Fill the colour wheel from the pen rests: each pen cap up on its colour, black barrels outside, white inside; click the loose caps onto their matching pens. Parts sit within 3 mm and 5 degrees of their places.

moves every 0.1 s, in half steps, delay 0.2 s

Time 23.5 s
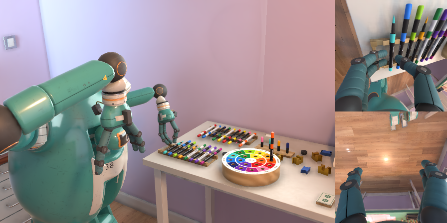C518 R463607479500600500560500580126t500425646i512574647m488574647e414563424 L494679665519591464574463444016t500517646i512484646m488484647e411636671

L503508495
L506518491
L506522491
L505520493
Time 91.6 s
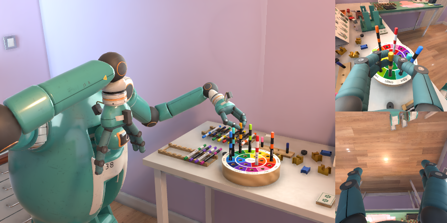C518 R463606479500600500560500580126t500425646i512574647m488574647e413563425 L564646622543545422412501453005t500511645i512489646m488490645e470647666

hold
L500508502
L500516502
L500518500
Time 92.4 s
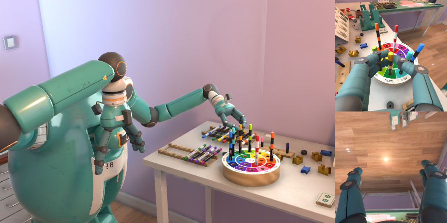C518 R463607479500600500560500580126t500425646i512574647m488574647e413563425 L564649623543545422412501452004t500511645i512489646m488490645e469648666

Lt500488494i500510495m500509497
Lt500496498i500504498m500503499
L500498500t500501500i500499500m500499500
Lt500502500i500498500m500498500
Lt500503500i500497500m500497500
hold
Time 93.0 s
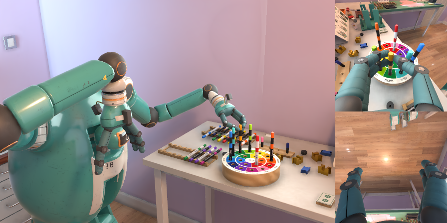C518 R463607479500600500560500580126t500425646i512574647m488574647e413563425 L564649623543545422412501452008t500513645i512488646m488488646e469648666

hold
Lt500501500i500498500m500499500
Lt500501500m500498500
Lt500502500
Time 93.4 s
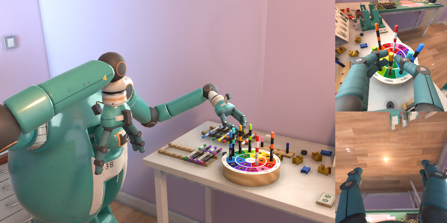C518 R463607479500600500560500580126t500425646i512574647m488574647e413563425 L564649623543545422412501453013t500516645i512485646m488486646e469648666

Lt500496501i500504501m500503501
Lm500503501
Lt500495500i500505500m500504500
Lt500497500i500507500m500505500
Lt500499499i500502499m500505500
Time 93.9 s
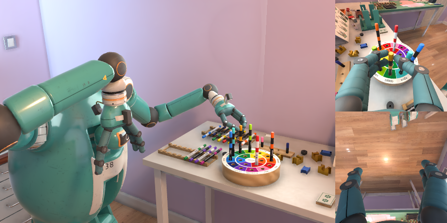C518 R463607479500600500560500580126t500425646i512574647m488574647e413563425 L564649623543545422412501452009t500513646i512487647m488488647e469648666

Lm500505500
Lt500494498i500505498m500501499
Lt500492497i500506498m500501498
L500494498m500502498
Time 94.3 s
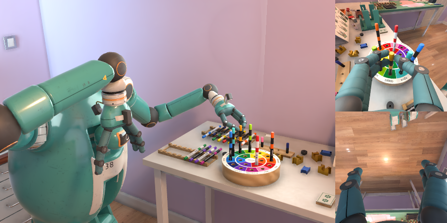C518 R463607479500600500560500580126t500425646i512574647m488574647e413563425 L564649623543545422412501452008t500514646i512488647m488490647e469648666

L500478498t500494498
L500454500
L500430502
L502408500
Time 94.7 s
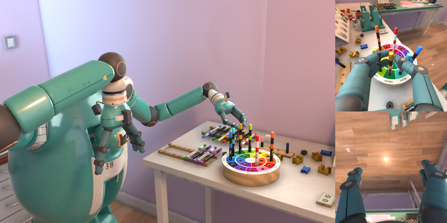C518 R463607479500600500560500580126t500425646i512574647m488574647e413563425 L564644623543545422412501452007t500512646i512488647m488489646e471646667

L504388497500498500500
L506376497
L507372495500496500500
L513390494500494500500
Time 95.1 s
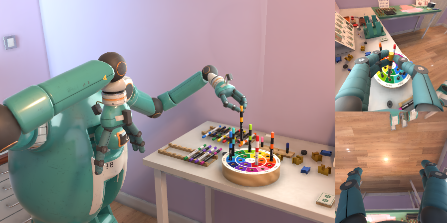C518 R463607479500600500560500580126t500425646i512574647m488574647e413563425 L565621622543545422413501451006t500512646i512489647m488489646e477636672

L517426491500492498500
L530460485498486498500
L550484475498476500500
L560506471498474500500
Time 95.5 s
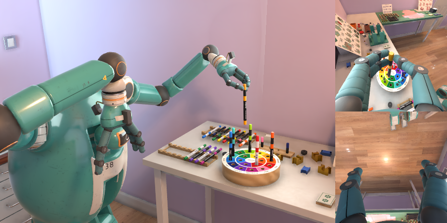C518 R463607479500600500560500580126t500425646i512574647m488574647e413563425 L568605621548545425415501447006t500512646i512489647m488489646e483626673

L550530475498478498500
L541560481498480498500
L540592483498480498500
L540606483498482498500
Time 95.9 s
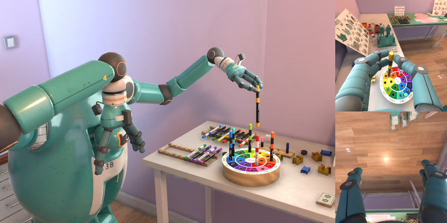C518 R463607479500600500560500580126t500425646i512574647m488574647e413563425 L581610615561544434427500432006t500512646i512489647m488489646e486627671

L533594482498484498500
L526572485500488498500
L519550491500492498500
L511532496500494500500
